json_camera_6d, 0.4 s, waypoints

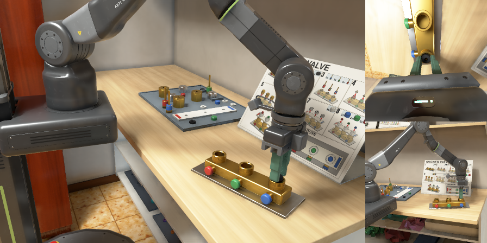R 221 119 732, -3 92 39, 69 -26 67, 23. Base. Camera 1258, 2 -92 -38
{"arm": {"position": [0.221, 0.119, 0.732], "rotation": [-0.723, -0.285, 0.629, 0.690, -0.264, 0.674], "gripper": 0.023}, "base": [0.000, 0.000, 0.000]}

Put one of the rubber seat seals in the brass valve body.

{"arm": {"position": [0.221, 0.124, 0.735], "rotation": [-0.723, -0.284, 0.630, 0.690, -0.265, 0.673], "gripper": 0.034}, "base": [0.000, 0.000, 0.000]}
